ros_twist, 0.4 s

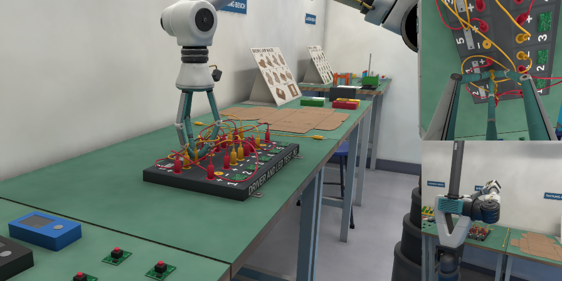R 522 179 851, 0 0 -100, -76 65 0, 7, tips 0 -9 199, 9 6 199, -9 4 199. Base. Camera 107 947 1102, 42 -87 -25, -90 -44 1

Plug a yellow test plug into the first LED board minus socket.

twist: {linear: {x: -0.002, y: 0.000, z: 0.017}, angular: {x: 0.00, y: 0.00, z: 0.00}}
gripper: {position: 0.024}
thumb: {thumb_x: 0.000, thumb_y: -0.063, thumb_z: 0.014}
index: {index_x: 0.063, index_y: 0.038, index_z: 0.020}
middle: {middle_x: -0.066, middle_y: 0.039, middle_z: 0.021}
cmd_vel: {linear: {x: 0.000, y: 0.000}, angular: {z: 0.000}}
